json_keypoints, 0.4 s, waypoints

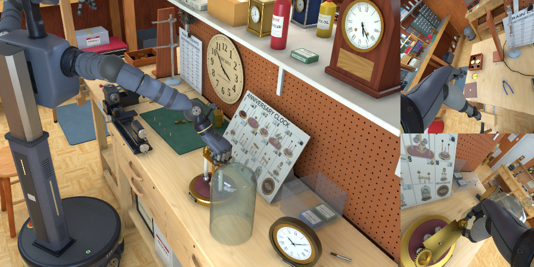R 30 -852 178, 0 0 -100, -3 -100 0, 8, tips 12 30 124, 16 62 126, 6 44 65, -10 40 58, -21 40 53. L 539 175 457, 0 0 -100, -100 0 0, 96, tips 15 12 123, 21 -106 124, 4 -106 125, -13 -107 122, -28 -104 102. Base. Camera -1113 -1382 1111, 74 40 -54, 48 -88 0
{"right": {"points": [30.2, -852.4, 297.7, 30.2, -838.5, 177.7, 29.4, -866.5, 177.7], "thumb": [12.5, 30.1, 123.8], "index": [15.9, 62.3, 125.9], "middle": [6.4, 43.9, 64.9], "ring": [-9.5, 40.4, 58.3], "little": [-20.9, 40.3, 52.8]}, "left": {"points": [539.1, 174.9, 576.6, 481.3, 175.0, 456.5, 597.3, 175.0, 456.7], "thumb": [15.1, 12.0, 123.1], "index": [21.1, -105.6, 124.2], "middle": [4.0, -106.2, 125.3], "ring": [-12.5, -106.9, 121.5], "little": [-28.1, -104.4, 102.2]}, "base": [0.0, 0.0, 0.000]}

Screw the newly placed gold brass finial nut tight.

{"right": {"points": [32.7, -852.3, 297.8, 39.8, -845.0, 177.8, 26.3, -859.8, 177.8], "thumb": [18.4, 37.1, 122.8], "index": [16.9, 54.2, 123.7], "middle": [6.4, 44.8, 64.2], "ring": [-10.5, 41.5, 57.0], "little": [-21.3, 41.5, 51.6]}, "left": {"points": [540.5, 175.4, 576.1, 482.5, 175.3, 456.1, 598.5, 175.3, 456.1]}}
